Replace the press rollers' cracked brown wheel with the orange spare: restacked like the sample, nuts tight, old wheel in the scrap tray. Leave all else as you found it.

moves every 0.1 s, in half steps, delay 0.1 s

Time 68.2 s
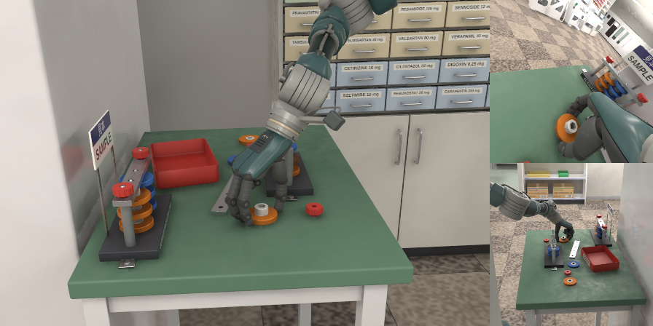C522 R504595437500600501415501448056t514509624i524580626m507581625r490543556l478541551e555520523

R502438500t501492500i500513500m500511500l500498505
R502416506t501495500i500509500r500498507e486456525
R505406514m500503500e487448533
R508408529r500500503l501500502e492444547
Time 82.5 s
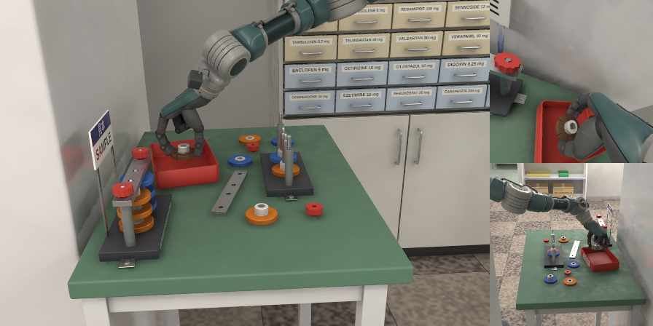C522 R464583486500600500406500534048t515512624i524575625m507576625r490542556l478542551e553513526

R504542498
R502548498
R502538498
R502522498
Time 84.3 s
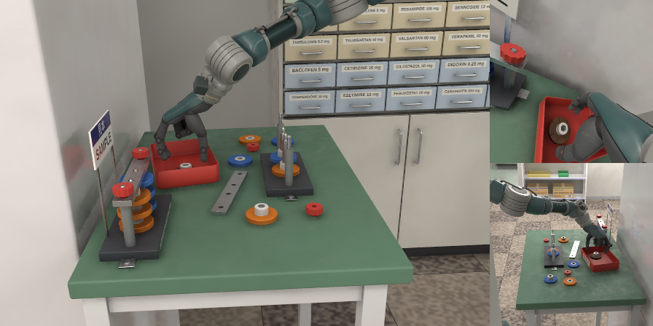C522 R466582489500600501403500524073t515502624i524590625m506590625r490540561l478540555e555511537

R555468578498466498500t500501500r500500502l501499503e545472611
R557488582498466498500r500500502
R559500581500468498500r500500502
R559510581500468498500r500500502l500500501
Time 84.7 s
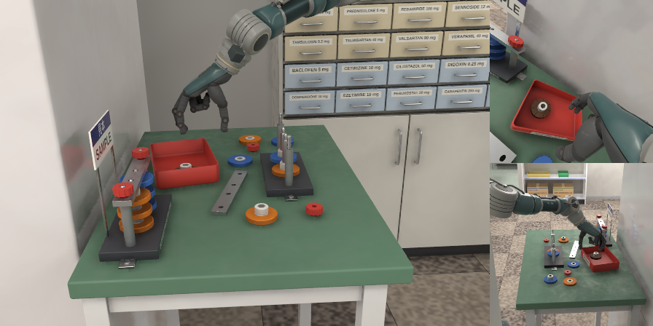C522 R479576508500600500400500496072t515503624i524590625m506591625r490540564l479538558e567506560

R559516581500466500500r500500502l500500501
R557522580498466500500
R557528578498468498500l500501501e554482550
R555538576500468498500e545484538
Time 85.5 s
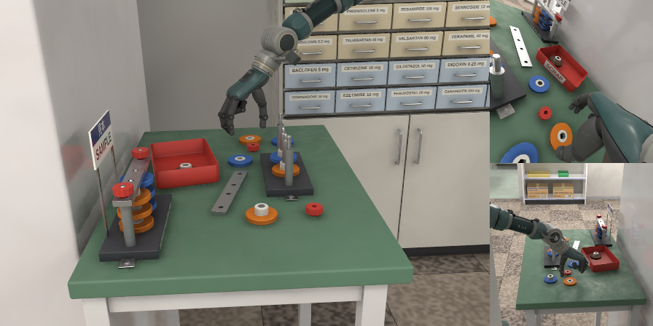C522 R498590538500600500412500452072t515503624i524590625m506591625r490540566l478539560e586503578

R504508502
hold
R504500496
hold
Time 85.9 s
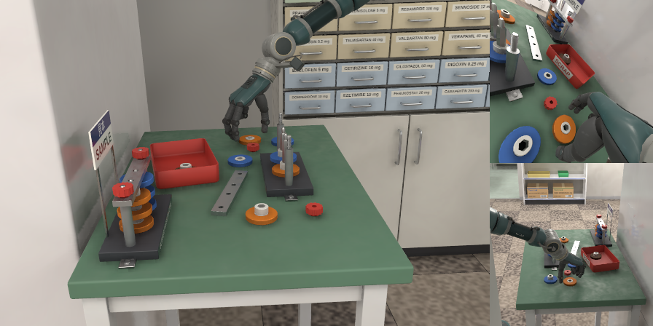C522 R499592539500600500415500447072t515503624i524590625m506591625r490540566l478539560e587505577

hold
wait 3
R502496498
hold
hold
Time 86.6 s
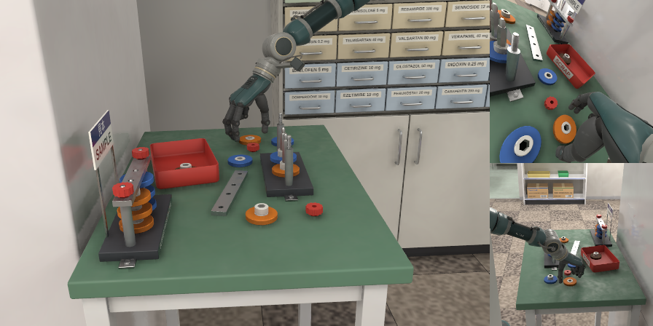C522 R499592539500600500415500447072t515503624i524590625m506591625r490540566l478539560e587505578

hold
R500506496t500505500i499494500m500495500
R498514496500502500500
R498516496t500505500i500494500m500495500
R500514496t500504500i500494500m500495500
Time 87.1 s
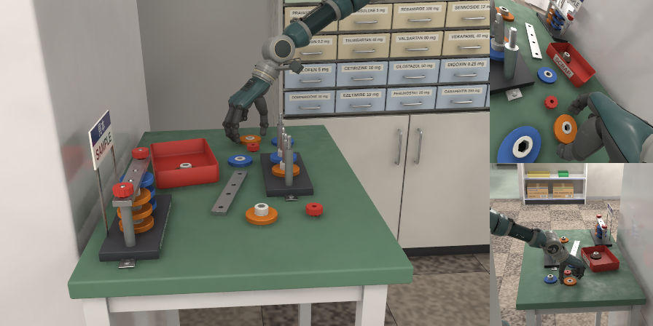C522 R498594539500600500415500448062t515508624i523584625m506586625r490540566l478539560e586506576

Rt500504500i500495500m500495500
Rt500504500i500495500m500495500
Rt500504500i500495500m500495500
Rt500504500i500495500m500495500
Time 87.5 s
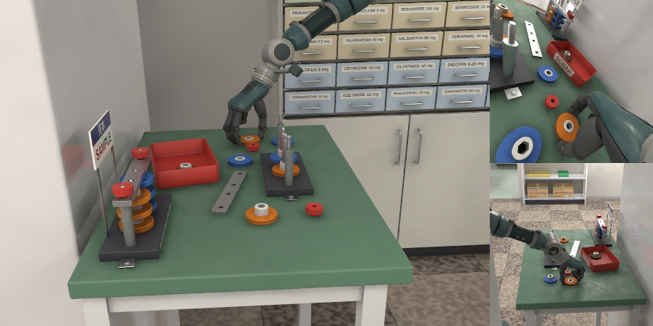C522 R498596539500600500415500448052t515512624i524578625m506579625r490540566l478539560e586507576

Rt500499500i500501500m500495500
Rm500499500
Rt500508500i500497500m500498500l501500499
Rt501516498i499492499m500495499r500500497l501500497
Rt501521497i499490499m500492498
Rt501519497m500491498r500500497l501500497
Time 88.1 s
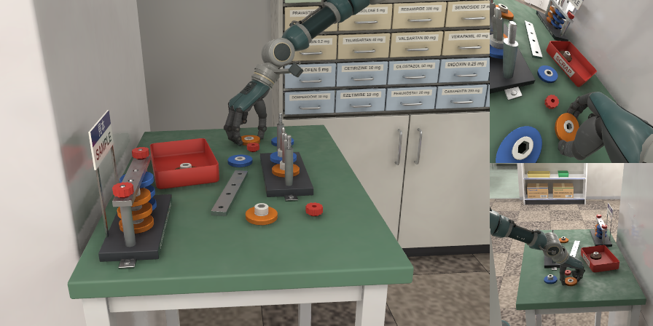C522 R498595539500600500415500448049t515514624i524577625m506578625r490540564l479539558e586507576

Rt501519497i499489498m500489497r500500497l501500498
Rl500500498
R504494498r500500497l500500498
R503468494
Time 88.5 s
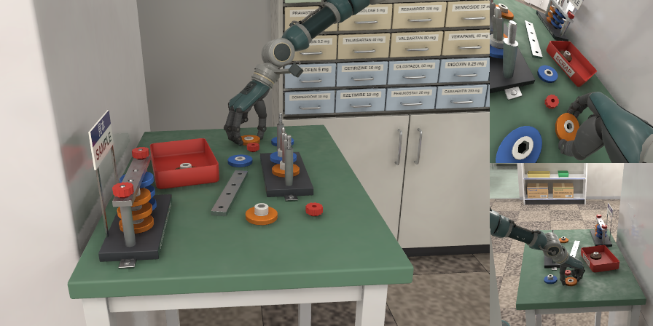C522 R498595539500600500415500448048t515514624i524577625m507577625r490540560l479539554e586507576

R505438486i499490499m499490498r500501497l500501498e501462514
R511420465e501450516
R517416444e505458514
R522424428r500501498l500501499
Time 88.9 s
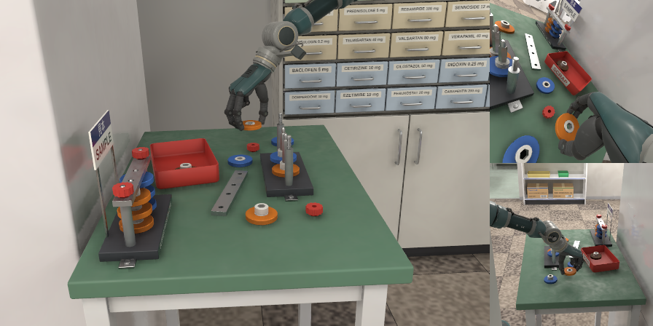C522 R500580532500600500415500448048t515514624i524577625m506577625r490541558l479540552e587497580

R523434420
R527446413
R528454407t501520497r499502499l500501499
R530460405
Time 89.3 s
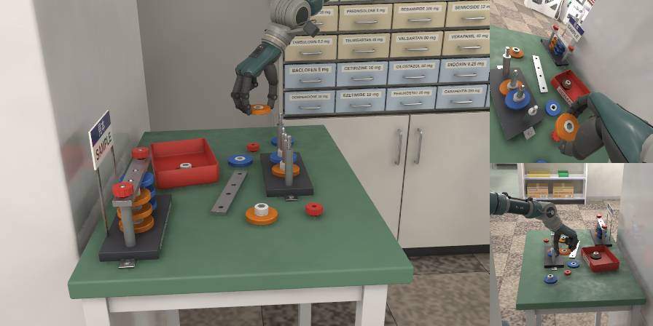C522 R507567512500600500415500448048t515514624i524577625m506577625r490543556l478542551e585494579

R530466403
R530476401e462504473
R530486399500498500500e457508467
R532498399e454518460
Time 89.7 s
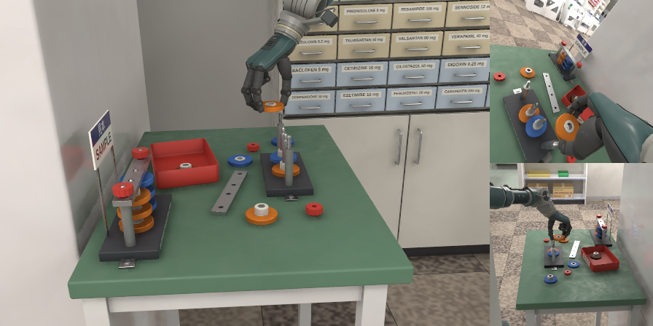C522 R513563490500600500415500447048t515514624i524577625m506577625r490543556l478542551e578496574

R530514405
R523528434
R515536463
R507526483
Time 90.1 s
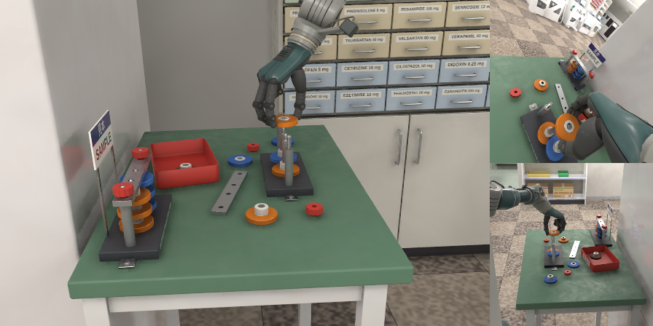C522 R517568478500600500415500447048t515514624i524577625m506577625r490543556l478542551e571502566

R503510494
R502502498
hold
hold
hold
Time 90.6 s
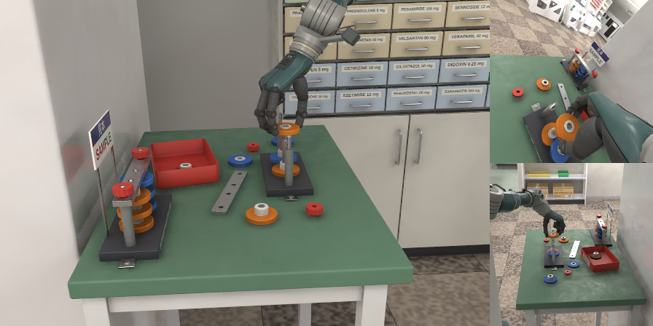C522 R517570478500600500415500447048t515514624i524577625m506577625r490543556l478542551e571503565

hold
hold
hold
R502500498
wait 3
R502502498500504502500
R504506500500508502500
R504512500
R502518498502502500500
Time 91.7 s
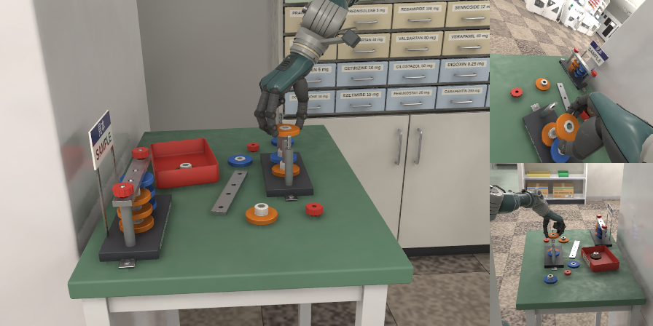C522 R517571478500600500413499450048t515514624i524577625m506577625r490543556l478542551e572505565

R502524498
R502528498
R502536498
R504542498e501518494
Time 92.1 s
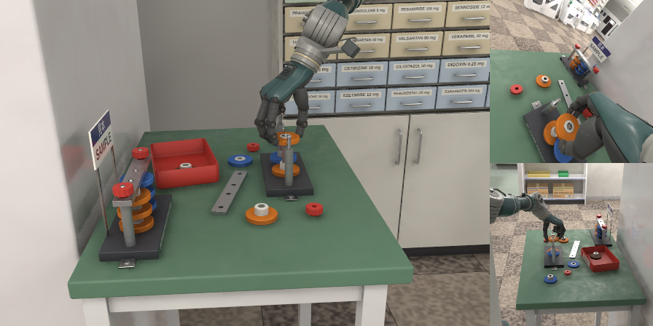C522 R517578478500600500413500450048t515514624i524577625m506577625r490543556l478542551e572509564

R504538498e501516494
R502532498e501516494
R502520498e502510496
R502510498
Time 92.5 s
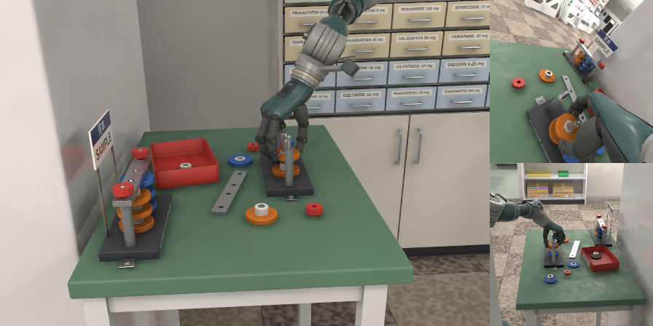C522 R517585478500600500413500450048t515514624i524577625m506577625r490543556l478542551e572512563

hold
hold
hold
R502500498t501510499i499495499m500495499
R502502498t501500500i500499500m500499500
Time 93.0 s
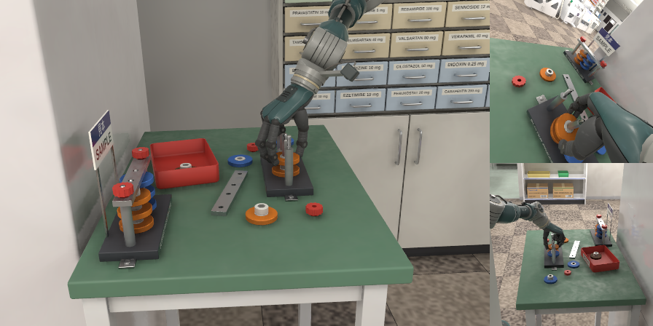C522 R517586478500600500413500450049t515513624i524577625m506577625r490543556l478542551e572512562

Rt500499500i500501500m500501500
Rt500499500i500502500m500502500
Rt500499500i500502500m500502500
R502496498t500498500i500503500m500503500
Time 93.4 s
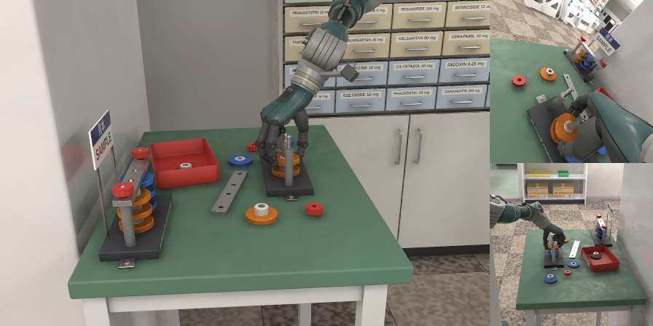C522 R517586478500600500413500450054t515511624i524579626m506580625r490543556l478542551e572512562

R502484498t500493500i500509500m500508500r500498504l501498502
R502472498t500493500i500510500m500509500r500499504l500499503
R502478498i500507500r500498507l501498506
Rr500500504l500499504
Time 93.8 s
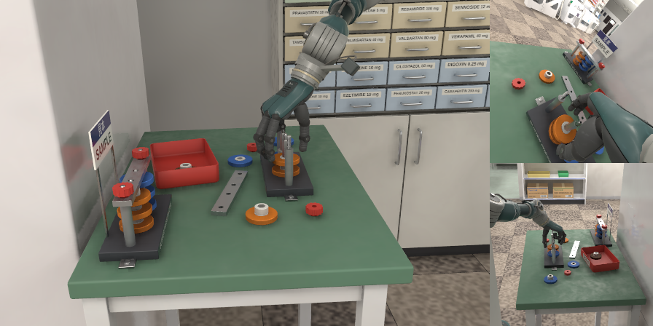C522 R517582478500600500413500450069t515504625i524589626m506588625r490541560l478540554e572510563

Rr500501503
Rr500500502l500500502
R500494498t500503500i500498500m500497500r500499503l501499503
R494472499500502500500t500509500i500493500m500492500
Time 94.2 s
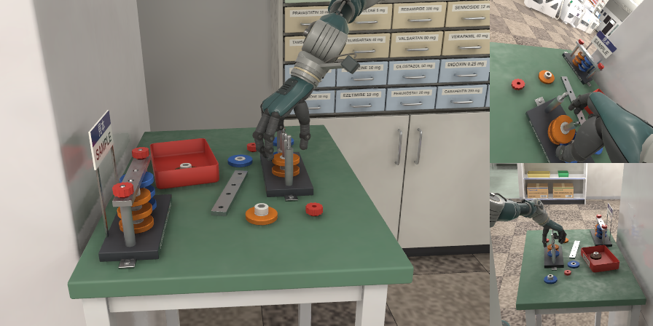C522 R517581478500600500413500450070t515504624i524589626m506588625r490541564l478539558e572510563

R482448502500504500500t500512500i500489500m500488500
R458444505500504500500t500511500i500489500m500488500
R432452508500504500500t500501500i500500499m500499500e473460488
R414470509500504500500t500507499i500497499m500497499r500500499l500501499
